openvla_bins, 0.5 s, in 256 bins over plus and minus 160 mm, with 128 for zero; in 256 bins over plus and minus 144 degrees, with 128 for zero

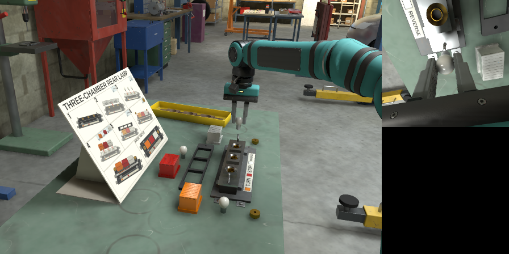R 163 -25 1159, -2 92 39, -98 -11 19, 24. Camera 546, 3 -92 -39

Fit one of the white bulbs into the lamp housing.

121 160 114 128 128 128 42
